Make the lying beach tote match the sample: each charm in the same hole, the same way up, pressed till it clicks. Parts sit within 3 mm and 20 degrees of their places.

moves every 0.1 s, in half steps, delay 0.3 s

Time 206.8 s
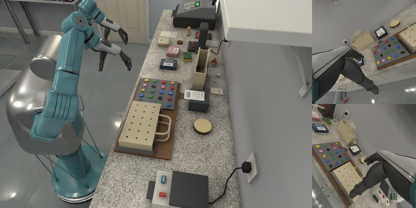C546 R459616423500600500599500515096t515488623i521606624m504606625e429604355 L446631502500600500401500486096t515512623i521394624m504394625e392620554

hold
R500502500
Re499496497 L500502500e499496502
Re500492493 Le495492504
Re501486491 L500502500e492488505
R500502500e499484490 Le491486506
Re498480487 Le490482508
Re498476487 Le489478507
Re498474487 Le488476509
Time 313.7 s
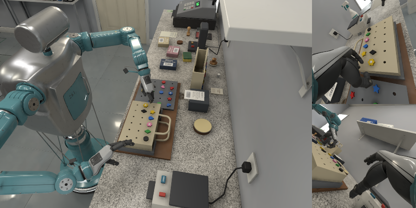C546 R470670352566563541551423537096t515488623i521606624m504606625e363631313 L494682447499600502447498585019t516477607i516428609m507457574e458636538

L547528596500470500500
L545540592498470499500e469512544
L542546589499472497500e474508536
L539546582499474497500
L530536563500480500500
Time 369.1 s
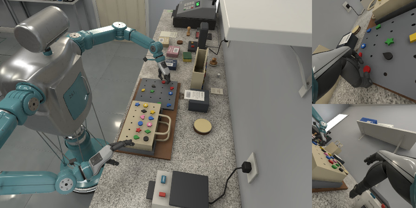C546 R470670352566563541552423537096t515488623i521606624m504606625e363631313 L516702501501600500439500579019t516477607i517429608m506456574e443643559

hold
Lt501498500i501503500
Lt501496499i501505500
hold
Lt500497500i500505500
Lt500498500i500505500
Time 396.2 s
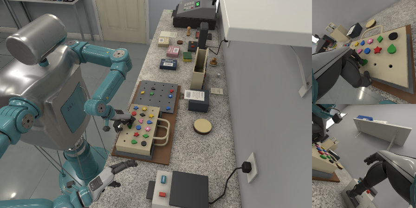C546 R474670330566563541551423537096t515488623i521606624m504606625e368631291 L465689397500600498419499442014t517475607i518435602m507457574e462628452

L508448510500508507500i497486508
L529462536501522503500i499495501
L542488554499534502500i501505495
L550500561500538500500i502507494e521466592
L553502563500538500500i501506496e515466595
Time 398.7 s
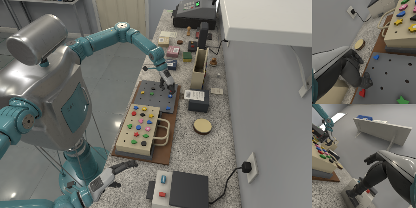C546 R475670330566563541552423537096t515488623i521606624m504606625e368631291 L521688464499600500434500575020t516478606i517429608m507457574e454633530

L498500499
hold
L500514500502500501500
L500544500
L498564499502500501500e508520491
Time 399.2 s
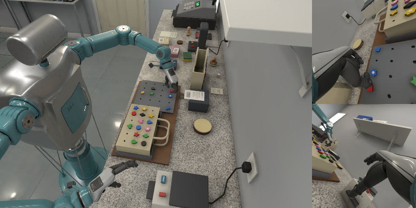C546 R475670330566563541552423537096t515488623i521606624m504606625e368631291 L525690468501600500443501582020t516478606i517429608m507457574e454635530

L498564499
L498546499
L498524499
hold
hold
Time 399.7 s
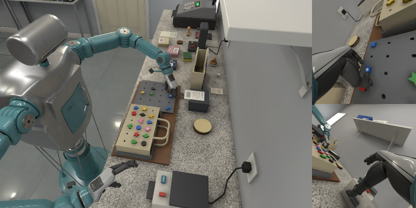C546 R475670330565563541552423537096t515488623i521606624m504606625e368631291 L525702468500600501443499582020t516478606i517429608m507457574e455639528

Lt500501500i500503500
Lt501499500i501505500
Lt501497500i501506500
Lt501496500i501506500
Lt500496500i500506500
Lt500497500i500506500
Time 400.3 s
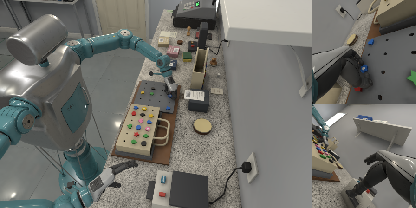C546 R475670330566563541552423537096t515488623i521606624m504606625e368631291 L525703468500600501443499582018t517478607i517432608m507457574e455640528

Lt500497500i500500499
Lt500500499i501502498
L499498502t500498498i501504497m500500497
L500478500t500499499
L498452496t500498499m500500497
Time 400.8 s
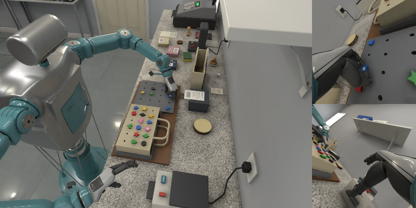C546 R475670330566563541552423537096t515488623i521606624m504606625e368631291 L525703468500600501443499582012t517473607i518436608m507457574e455640528

L482432475500498500500m500500497
L466426449500494500500m500500497
L453432432500492500500m500500497e498450499
L447442426500492500500m500500497
L442460418499492502500
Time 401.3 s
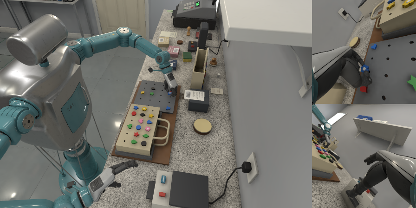C546 R475670330566563541552423537096t515488623i521606624m504606625e368631291 L522693465500600501442499582011t517473607i518437608m507456570e455634529

L441478413499492502500
L439492412499492502500
L437498411499492502500
L436502409499492502500e527482444
L437502411500490500500
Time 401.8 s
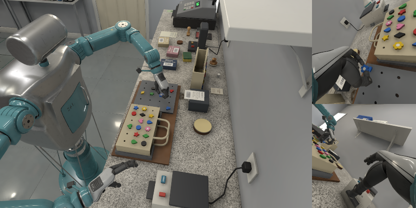C546 R475670330566563541552423537096t515488623i521606624m504606625e368631291 L507681443500600501436499577011t517473607i518437608m507456566e458625524

L437500411498490499500
L437502411497492501500
L437502411499492502500e523490416
L438502409500492500500e519486404
L438502409500492500500
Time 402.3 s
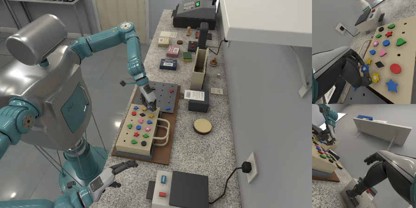C546 R475670330566563541552423537096t515488623i521606624m504606625e368631291 L490682419500600500430500572011t517473607i518437608m507456566e465622507

L437504411500492500500
L443508424498492499500
L454514441498494499500
L473510467
L491504488
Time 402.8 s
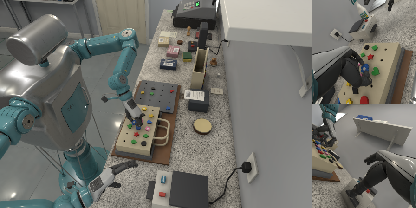C546 R475670330565563541552423537096t515488623i521606624m504606625e368631291 L474682395500600501425499567011t517473607i518437608m507456566e468621481

hold
hold
L499500502499500502500
L500502500498502511500
L502504501499504521500
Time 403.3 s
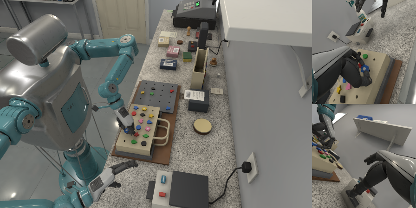C546 R475670330566563541552423537096t515488623i521606624m504606625e368631291 L469684389500600500424500565011t517473607i518437608m507456566e468622476

L504506500499506525500e502508515
L503506499497506524500
L500508500498504515500
L499510502
L500510500
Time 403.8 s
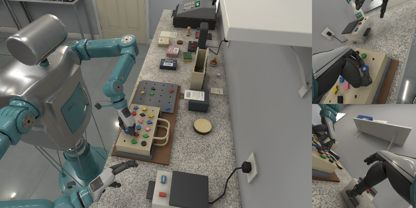C546 R475670330566563541552423537096t515488623i521606624m504606625e368631291 L469685389486599499427490567011t517473607i518437608m507456566e468624479

L500510500
L500510500
L500510500
hold
hold
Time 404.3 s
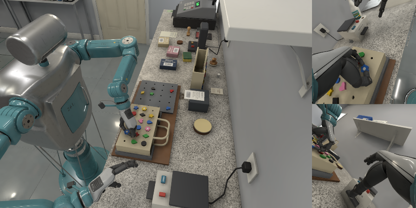C546 R475670330566563541552423537096t515488623i521606624m504606625e368631291 L468688389481598499428487568011t517473607i518437608m507456566e469626479

Lt500498499i500503500m500499499
Lt500499500i500501500m500500499
Lt500501500i500499500m500501500
L502502501t500502500m500501501
Lt500503500i500498500
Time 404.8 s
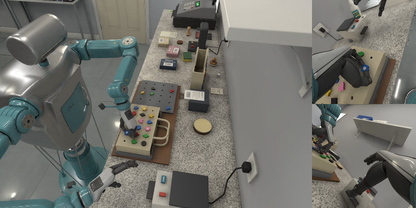C546 R475670330566563541552423537096t515488623i521606624m504606625e368631291 L468688389481598499428487568011t517473606i518436608m507456565e469627479

Lt500503500i500497500
Li500497500
Lt499500500i499496500m500500504
L500498500m500500506
L500482500t500499500m500500506
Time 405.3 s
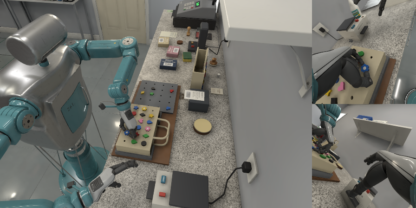C546 R475670330566563541552423537096t515488623i521606624m504606625e368631291 L469689389481598499428487568016t517476606i518433608m507457566e469627479

L497464501m500499504
L487468513505500489500
L476484525507502476500
L476502525506502478500m500500501
L482514517505502484500
